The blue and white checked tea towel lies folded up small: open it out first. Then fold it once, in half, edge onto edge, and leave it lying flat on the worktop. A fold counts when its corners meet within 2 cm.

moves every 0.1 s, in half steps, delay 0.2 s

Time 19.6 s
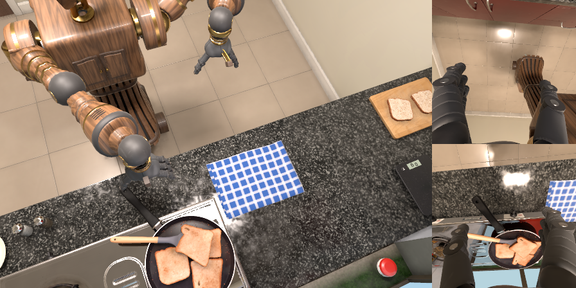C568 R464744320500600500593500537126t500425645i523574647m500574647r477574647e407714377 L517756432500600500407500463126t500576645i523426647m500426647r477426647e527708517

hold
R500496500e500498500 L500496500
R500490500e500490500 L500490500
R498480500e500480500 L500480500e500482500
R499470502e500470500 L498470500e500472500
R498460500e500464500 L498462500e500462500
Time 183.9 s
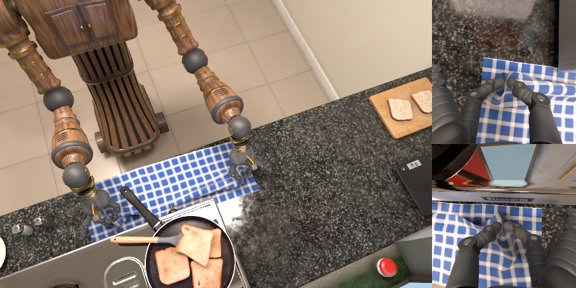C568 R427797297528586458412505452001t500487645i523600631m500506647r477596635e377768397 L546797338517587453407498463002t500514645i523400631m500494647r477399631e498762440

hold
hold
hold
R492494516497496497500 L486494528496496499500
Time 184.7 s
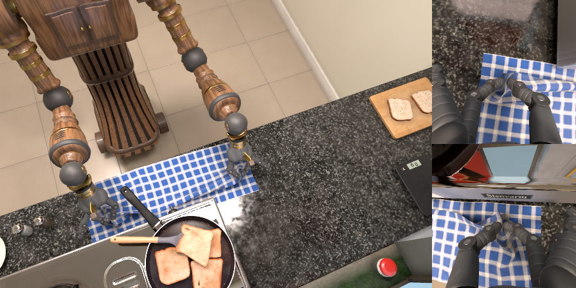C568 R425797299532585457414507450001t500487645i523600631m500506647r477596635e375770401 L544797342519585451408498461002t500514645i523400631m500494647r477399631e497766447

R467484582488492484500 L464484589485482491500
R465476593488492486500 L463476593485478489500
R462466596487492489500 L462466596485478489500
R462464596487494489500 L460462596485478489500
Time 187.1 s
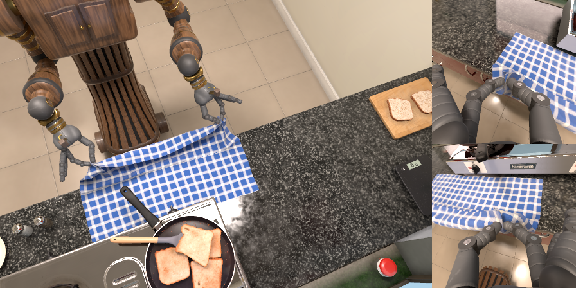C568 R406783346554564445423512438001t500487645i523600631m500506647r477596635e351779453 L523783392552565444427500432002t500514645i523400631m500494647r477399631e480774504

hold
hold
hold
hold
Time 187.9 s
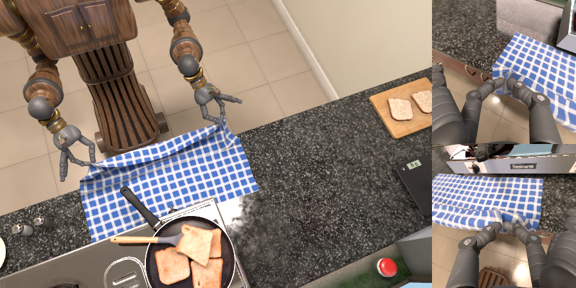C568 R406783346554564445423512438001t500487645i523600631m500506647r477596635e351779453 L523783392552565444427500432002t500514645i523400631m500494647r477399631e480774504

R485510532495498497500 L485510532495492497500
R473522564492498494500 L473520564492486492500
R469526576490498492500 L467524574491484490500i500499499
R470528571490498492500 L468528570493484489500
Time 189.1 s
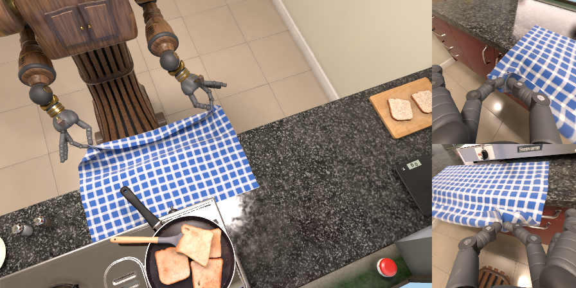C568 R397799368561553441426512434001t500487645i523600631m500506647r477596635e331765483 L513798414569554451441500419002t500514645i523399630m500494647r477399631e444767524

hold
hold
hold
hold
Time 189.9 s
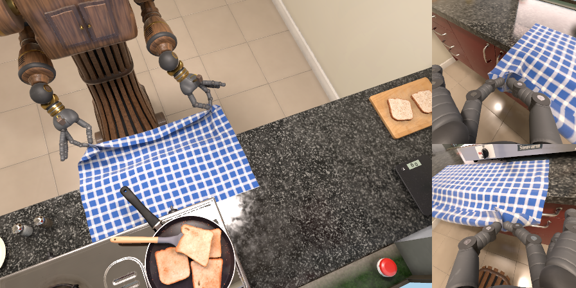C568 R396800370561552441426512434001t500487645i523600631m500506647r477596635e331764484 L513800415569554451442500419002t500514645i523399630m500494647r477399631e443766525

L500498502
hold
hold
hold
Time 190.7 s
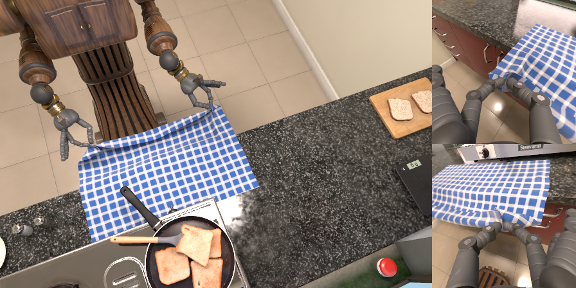C568 R397800370561553441426512434001t500487645i523600631m500506647r477596635e331764484 L513800416569553451442500419002t500514645i523399630m500494647r477399631e442766525

hold
hold
hold
R502478481502500501500 L506478484501502504500
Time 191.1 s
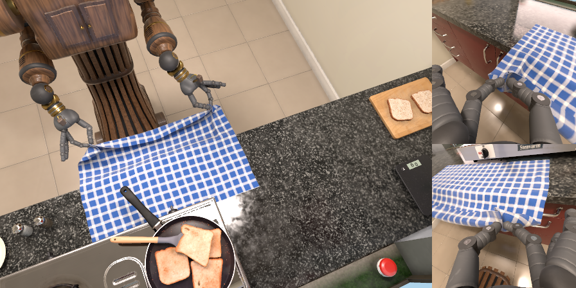C568 R397800370561553441426512434001t500487645i523600631m500506647r477596635e332764484 L513800415569553451442500419002t500514645i523399630m500494647r477399631e443766524

R503456462505500503500 L512458466503508505500
R510454450505502505500 L518454454503512505500
R518460446506502507500 L521458450506512507500
R522460447508502506500 L523462449506512509500
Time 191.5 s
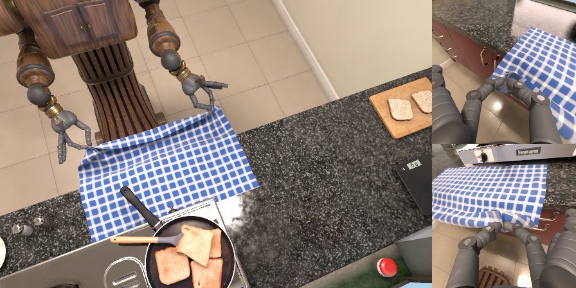C568 R398793363560555442425512435001t500487645i523600631m500506647r477596635e332769476 L515793409565556448438500422002t500514645i523399630m500494647r477399631e452770521

R522460447508502506500 L524462449506512509500
R524466438508504506500 L526468440506514509500
R530476429510504508500 L530476429508518508500
R532488420511504510500 L534488422509520510500
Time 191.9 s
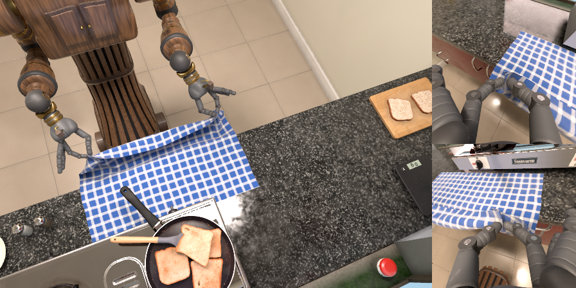C568 R403785350556561444423512437001t500487645i523600631m500506647r477596635e343777459 L520785397556562445431499428002t500514645i523399630m500494647r477399631e472774509

R533500416511504510500 L535500417509520512500
R536516411513504509500 L538516412511520512500
R541530406513504509500 L541528408513520509500
R542528403513504509500 L541528406513522509500
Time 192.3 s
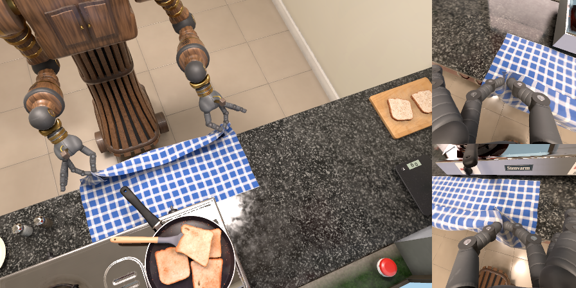C568 R409785335550569448421512440001t500487645i523600631m500506647r477596635e353780442 L526785381544569443422499438002t500514645i523399630m500494647r477399631e485775496

R539520408513506511500 L537522408513522511500
R528512429510506508500 L533514424510516508500
R519510452505504505500 L526510438507508504500
R511508462503502505500 L517506444505506503500
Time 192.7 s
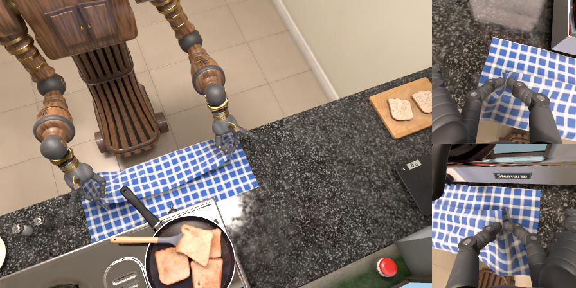C568 R418791314543577453418512444001t500487645i523600631m500506647r477596635e364778418 L535791360530578445413498451002t500514645i523399630m500494647r477399631e493774473

R513508462503502505500 L519506444505506503500
R518510454503502505500 L525510436505508503500
R521512452504504507500 L527512434505508503500
R515506468 L516508457
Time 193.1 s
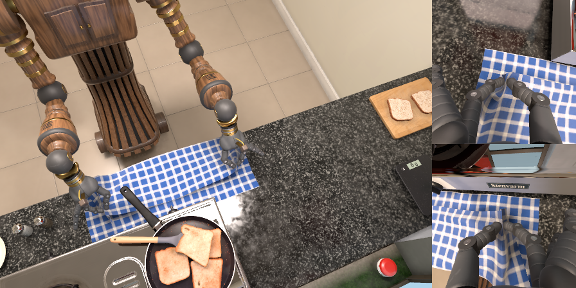C568 R421794303539581456416511446001t500487645i523600631m500506647r477596635e369773405 L541793346524581447410498456002t500514645i523399630m500494647r477399631e495769452

hold
R497496503 L499496504500500500500
hold
R499498502
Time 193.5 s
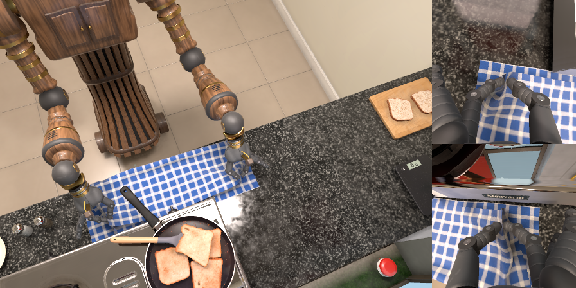C568 R424795299536582456415510447001t500487645i523600631m500506647r477596635e371771400 L543795340522583448409497458002t500514645i523399630m500494647r477399631e495767446

R500502498 L500502498
L501502496
hold
hold
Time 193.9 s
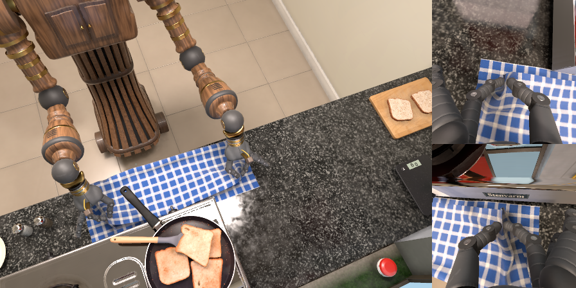C568 R423795299536582456415509448001t500487645i523600631m500506647r477596635e371771401 L543795340522583448409497458002t500514645i523399630m500494647r477399631e495766446

hold
hold
R500500500
L500500502
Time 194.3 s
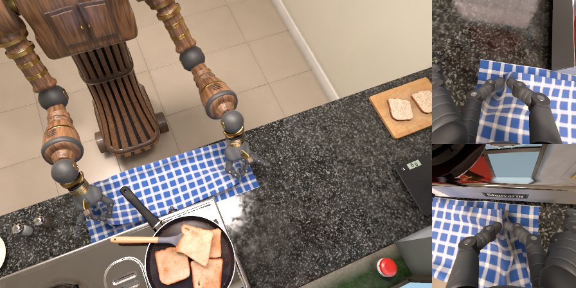C568 R423794299536582456415509448001t500487645i523600631m500506647r477596635e371771401 L543794340522583448409497458002t500514645i523399630m500494647r477399631e495766446

hold
R501496504
L500498502
L502500500
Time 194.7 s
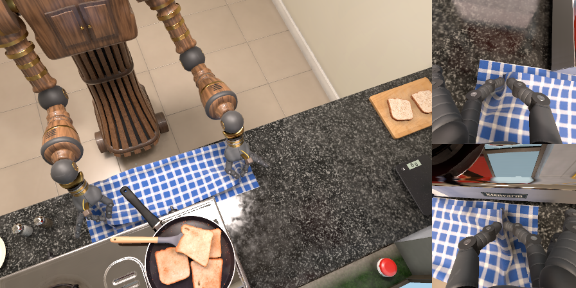C568 R423795299536582456415509448001t500487645i523600631m500506647r477596635e371771401 L543794340522583448409497458002t500514645i523399630m500494647r477399631e495766446

hold
hold
L499498502
hold
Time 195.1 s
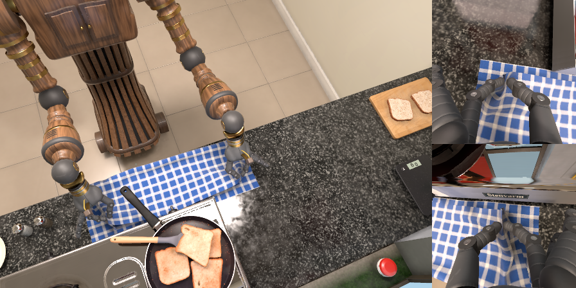C568 R423795299536582456415509447001t500487645i523600631m500506647r477596635e371771401 L543795340522583448409497458002t500514645i523399630m500494647r477399631e495766446

hold
L500500498
hold
hold
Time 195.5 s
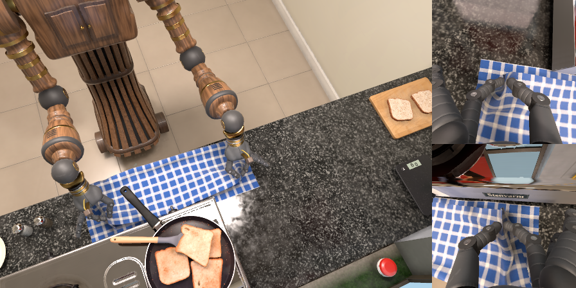C568 R423794299536582456415509447001t500487645i523600631m500506647r477596635e371771401 L543794340522583448409497458002t500514645i523399630m500494647r477399631e495766446

hold
hold
R498502484500502508500 L498498482506504499500
R497504470500506516500 L496498466511506495500
R498508467501508520500 L495500462514508490500
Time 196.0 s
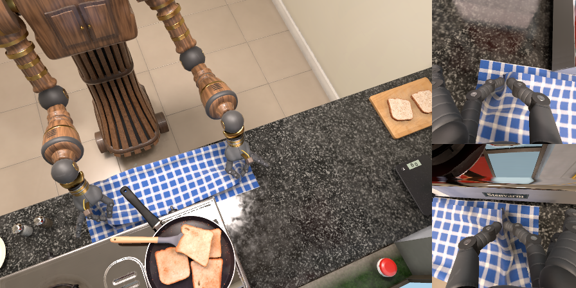C568 R423795299536582456415509448001t500487645i523600631m500506647r477596635e371771401 L543795340522583448409498458002t500514645i523399630m500494647r477399631e495766446

R500512475500506518500 L496504468516506488500
R510510489499504511500 L504502484512504489500
R517510502 L512500499506502490500
R522510507 L520504505502500491500
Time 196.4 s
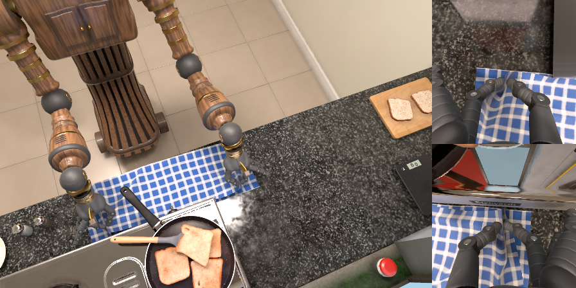C568 R423797292522587455413497451001t500487645i523600631m500506647r477596635e376767396 L543795332525586456408508463002t500514645i523399630m500494647r477399631e492762435

R524512506500500500500 L519510502
R522516505 L514514499501500498500
R520518505 L508514498
R518520506 L495512497498500500500
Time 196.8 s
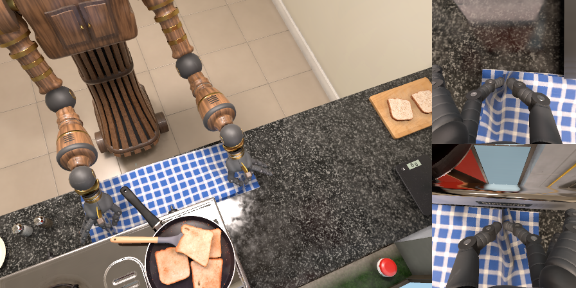C568 R428800294521587455412496452001t500487645i523600631m500506647r477596635e380766396 L547797333529586458408513463002t500514645i523399630m500494647r477399631e492761434

R514520507 L484512496497500503500
R510520506 L481514497498500507500
R507522502 L480514493498500509500
R504520499 L481516490498500509500
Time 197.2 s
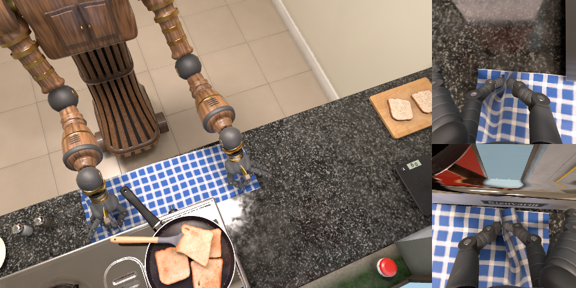C568 R431804295521586455412496452001t500487645i523600631m500506647r477596635e382766397 L545800332528586457408512464002t500513645i523399630m500494647r477399631e492761433

R502514500 L483518490496500509500
R500508500 L486518495496500509500
L489520499496500507500
L494518499496500507500
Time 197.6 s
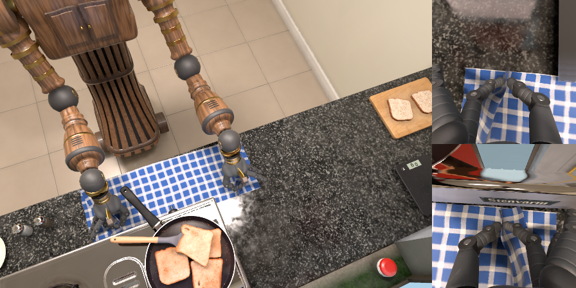C568 R432808295521587455412497452001t500487645i523600631m500506647r477596635e382766398 L541804330522587455407505463002t500513645i523399630m500494647r477399631e491761433

L498514500498500509500
hold
hold
L500498500498500500500
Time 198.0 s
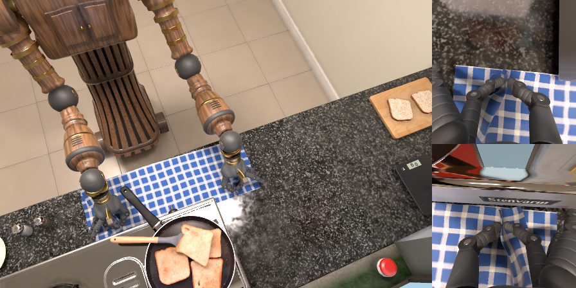C568 R432808295521586455412497452001t500487645i523600631m500506647r477596635e382766398 L540808329517587454407499463002t500513645i523399630m500494647r477399631e491762433

hold
hold
hold
hold
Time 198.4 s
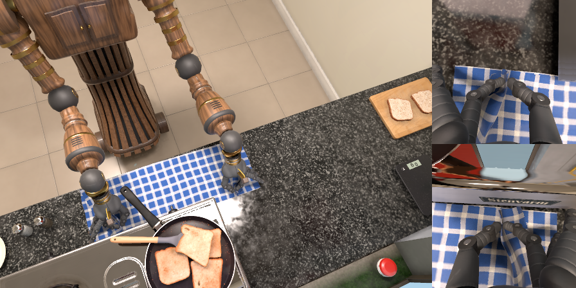C568 R432809294521586455412497452001t500487645i523600631m500506647r477596635e382766398 L540808329517587453407498463002t500513645i523399630m500494647r477399631e492762433

hold
R504500501 L503500503
hold
hold
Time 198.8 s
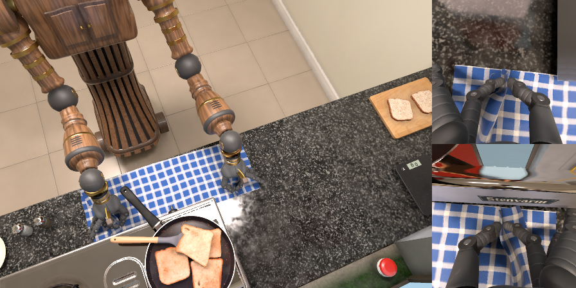C568 R432809295521586455412497452001t500487645i523600631m500506647r477596635e382766398 L540807329517587453407498463001t500513645i523399630m500494647r477399631e492762434

hold
hold
R496498499 L502498501
R493496498 L504496499
R489496497501500498500 L506496501
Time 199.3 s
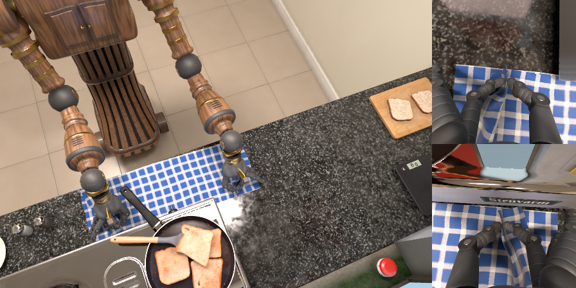C568 R433809295522586455412497452001t500487645i523600631m500506647r477596635e382766398 L540807330517587453407498463001t500513645i523399630m500494647r477399631e492762434

R486496495 L511496503
R482496494501500498500 L514496505
R482498494503500495500 L516498504
R482500494503500495500 L516502506
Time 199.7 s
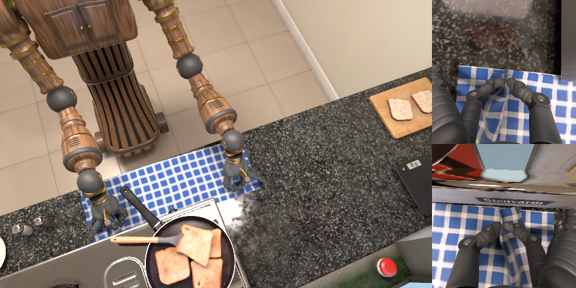C568 R430808294523587455412498452001t500487645i523600631m500506647r477596635e380766397 L543807330517587453407498463001t500513645i523399630m500494647r477399631e494761434

R482502492 L516502504
R486502493501500498500 L513502503
R489502497501500498500 L509502504
hold
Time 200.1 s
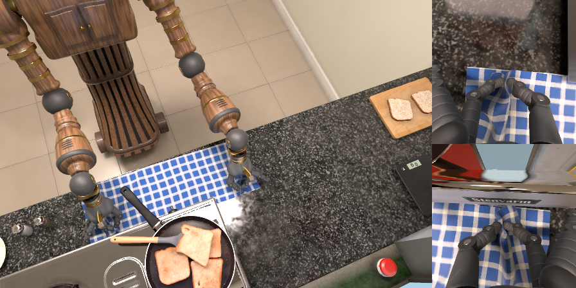C568 R426808292525587457412501452001t500487645i523600631m500506647r477596635e376767395 L546807331517587453407498463001t500513645i523399630m500494647r477399631e496760434

R499498502 L501498504
hold
hold
L499502494500500502500
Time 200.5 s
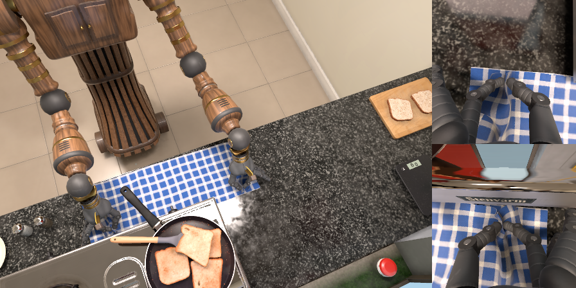C568 R426808292526587457412502452001t500487645i523600631m500506647r477596635e375767395 L547807332517587453407498463001t500513645i523399630m500494647r477399631e496760435

hold
hold
hold
hold
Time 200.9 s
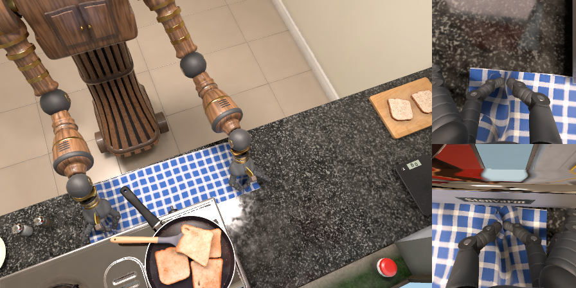C568 R425808292526587457412502452001t500487645i523600631m500506647r477596635e375767394 L547808331516587453407497463001t500513645i523399630m500494647r477399631e496759434

R503502505t500498500i500501500m500502500r500505495 L497500503t500502500m500498500
R506506509t500487501i500501499m500515501r500506495 L494504501t500512501m500485501r500499499
R506504509t500476500i500502499m500529500 L494504499t500524501i500499499m500471501
R505502505t500475500m500532500 L494502499t500526500m500468500r500498498
